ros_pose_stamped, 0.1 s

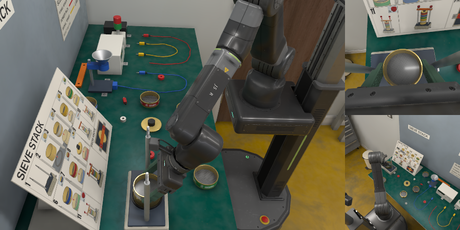R 496 441 904, 59 1 -81, 1 -100 0, 78. Base. Camera 485 902 1602, -6 -73 -68, -100 3 6
pose: {position: {x: 0.4958, y: 0.4406, z: 0.9037}, orientation: {x: -0.951, y: -0.006, z: -0.309, w: 0.001}}
gripper: {position: 0.0783}
base: {forward: 0.0000, left: 0.0000, turn_left: 0.000}

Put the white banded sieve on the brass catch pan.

pose: {position: {x: 0.4958, y: 0.4407, z: 0.9029}, orientation: {x: -0.952, y: -0.007, z: -0.307, w: 0.001}}
gripper: {position: 0.0883}
base: {forward: 0.0001, left: 0.0001, turn_left: 0.000}
